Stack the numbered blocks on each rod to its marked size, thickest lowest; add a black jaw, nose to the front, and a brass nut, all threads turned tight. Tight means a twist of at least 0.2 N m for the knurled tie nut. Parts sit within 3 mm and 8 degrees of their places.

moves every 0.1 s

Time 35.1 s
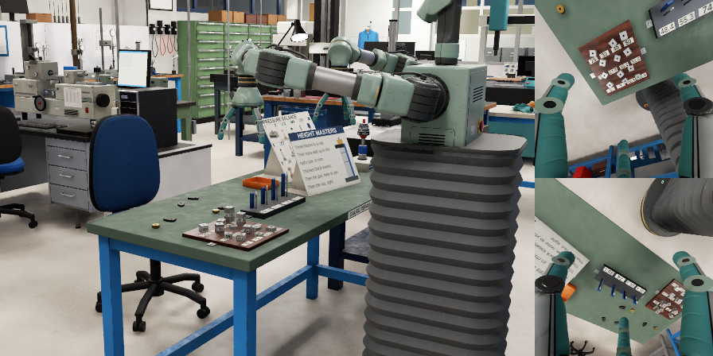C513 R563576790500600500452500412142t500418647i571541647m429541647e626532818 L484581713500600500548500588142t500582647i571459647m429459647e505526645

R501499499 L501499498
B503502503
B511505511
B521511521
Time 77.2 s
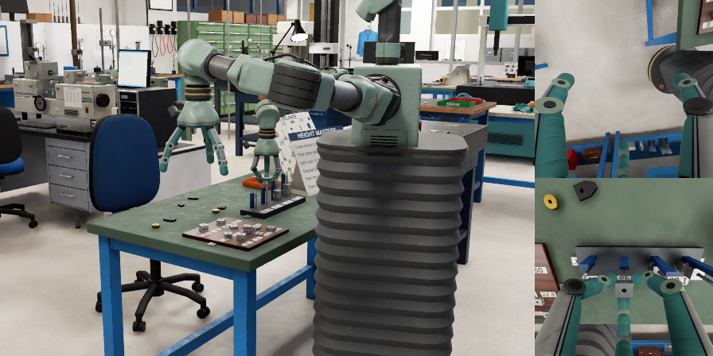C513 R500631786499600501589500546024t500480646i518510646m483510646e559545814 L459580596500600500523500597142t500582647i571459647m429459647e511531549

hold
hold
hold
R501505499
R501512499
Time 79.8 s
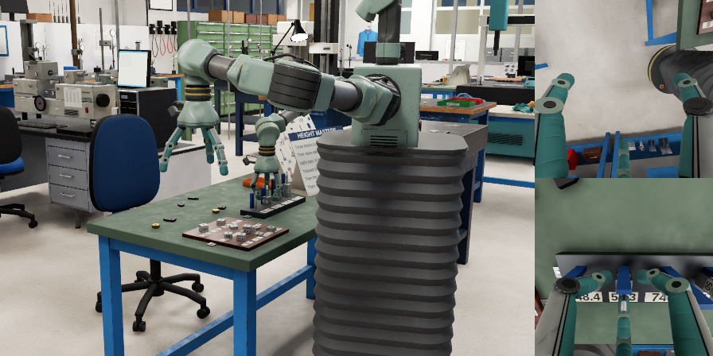C513 R500645786499600501589500546039t500473647i524514647m476514647e556553813 L459580596500600500523500597142t500582647i571459647m429459647e511531549

R501458499
R500455497500501499500
R500457493499503499500e499479501
R498467483499508499500e493484497
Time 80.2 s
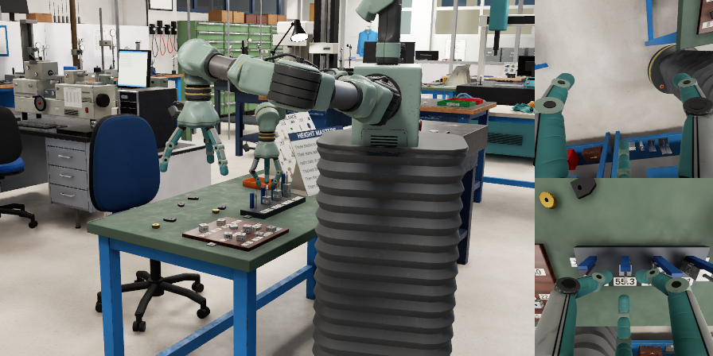C513 R500631784500600500590500544039t500473647i524514647m476514647e558546814 L459580596500600500523500597142t500582647i571459647m429459647e511531549

R495478472499513500500e483490493
R493492457500519500500
R491500445500525500500
R489506436500529500500
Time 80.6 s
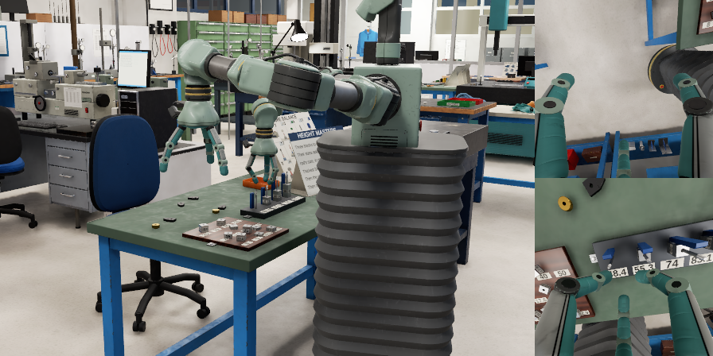C513 R497628771500600500597500524039t500473647i524514647m476514647e552545811 L459580596500600500523500597142t500582647i571459647m429459647e511531549

R488509431500532500500
R488509428500533500500
R488509427500534500500
R488509426499534500500
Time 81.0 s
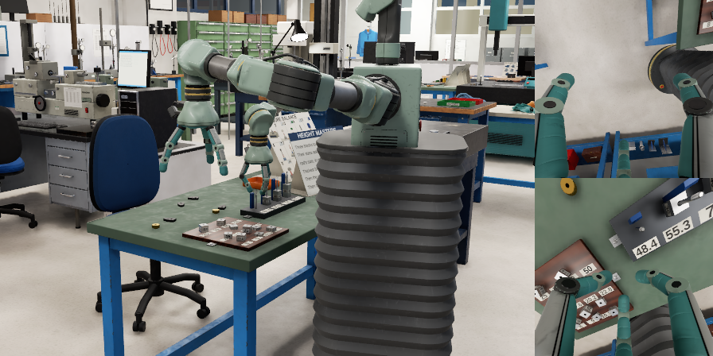C513 R492632748500600501599500488039t500473647i524514647m476514647e536550802 L459580596500600500523500597142t500582647i571459647m429459647e511531549

R488510427499534500500
R488510427499533501500
R488510428500533501500
R489509432500531501500
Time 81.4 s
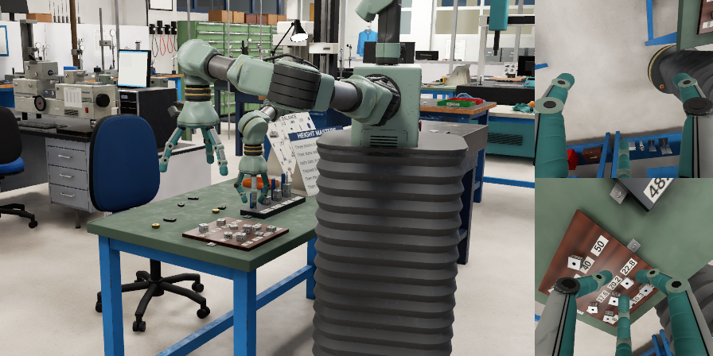C513 R488635725500600500588500453039t500473647i524514647m476514647e521558787 L459580596500600500523500597142t500582647i571459647m429459647e511531549

R490508438500529500500
R492508448499525500500
R494508458499520500500
R496510471500514501500
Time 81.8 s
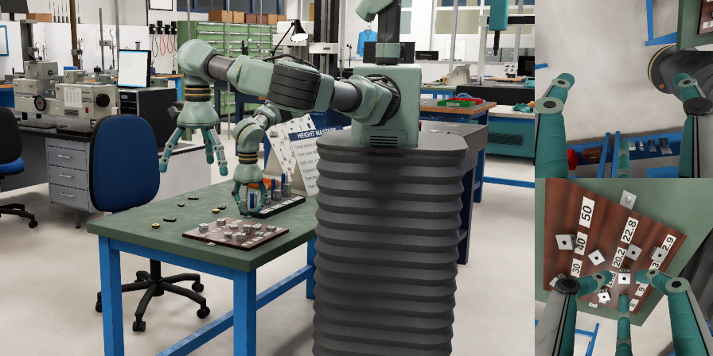C513 R485638708500600500572500431039t500473647i524514647m476514647e513565773 L459580596500600500523500597142t500582647i571459647m429459647e511531549

R498511482500509501500
R500508491
hold
hold
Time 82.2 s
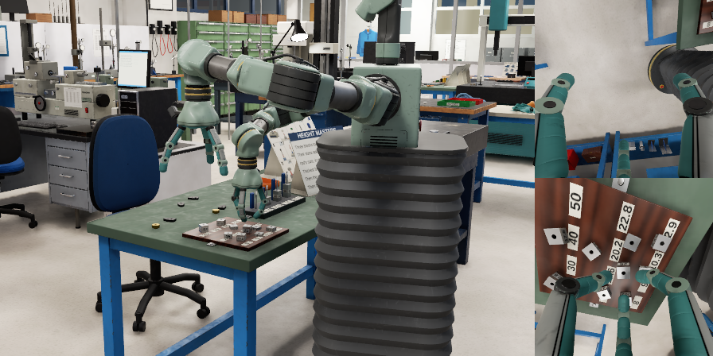C513 R484641705500600500568500427039t500473647i524514647m476514647e511569768 L459580596500600500523500597142t500582647i571459647m429459647e511531549

hold
R501499501
hold
hold
hold
R501499502
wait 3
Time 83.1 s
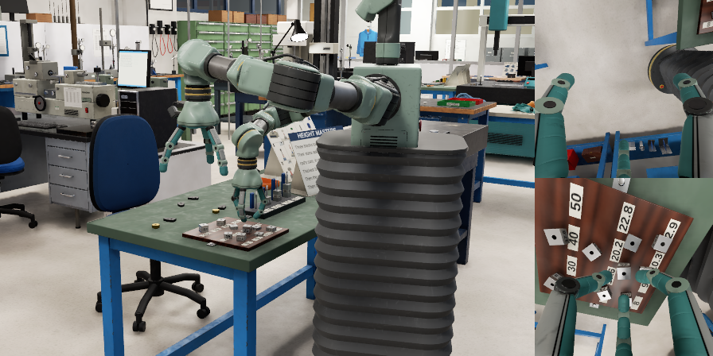C513 R484641705500600500568500427039t500473647i524514647m476514647e511569769 L459580596500600500523500597142t500582647i571459647m429459647e511531549

R503505503500499500500
R504512506500498500500
R504518506
R503520505
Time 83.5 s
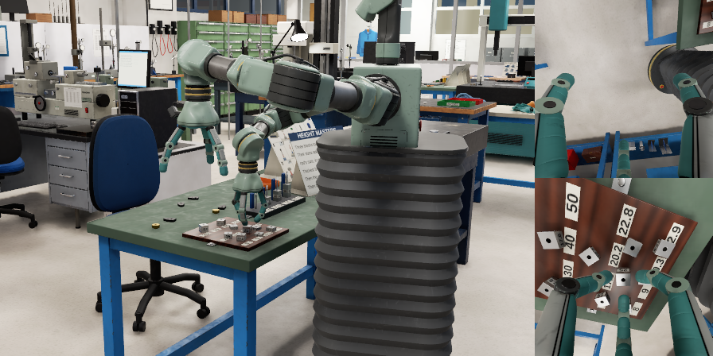C513 R485645706500600500570500428039t500473647i524514647m476514647e512571769 L459580596500600500523500597142t500582647i571459647m429459647e511531549

R502520503
R501517501
R501511501
hold
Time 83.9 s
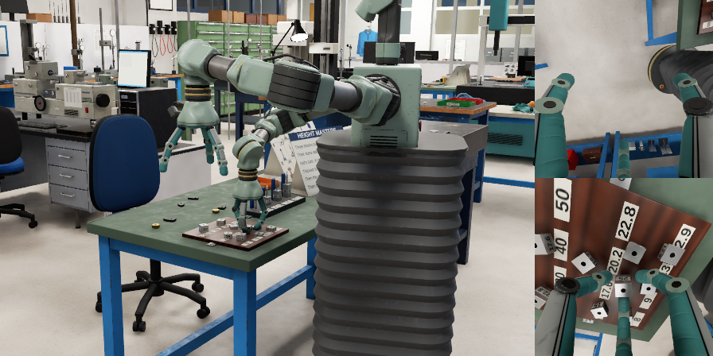C513 R485651707500600500570500428039t500473647i524514647m476514647e513574769 L459580596500600500523500597142t500582647i571459647m429459647e511531549

hold
Rt500504500i496498500m504498500
Rt500505500
Rt500505500i496498500m504497500
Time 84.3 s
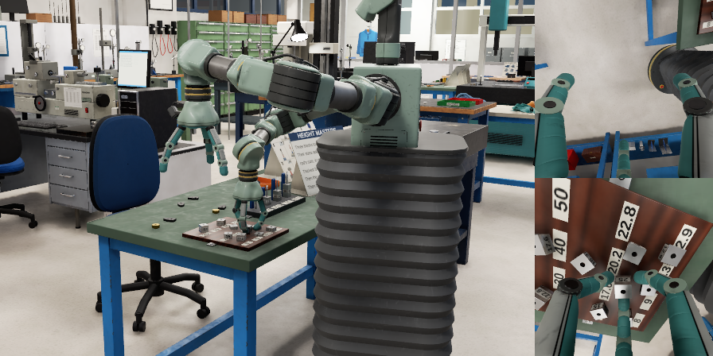C513 R485651707500600500570500428032t500476647i521512647m479512647e513575769 L459580596500600500523500597142t500582647i571459647m429459647e511531549

Rt500505500i495498500m504497500
Rt500505500i496498500m504497500
Rt500499500i496497500m500500499
Rt500499500i498499500
Rt500505498i496497498m506497498
Rt500508497i493496496m509495497
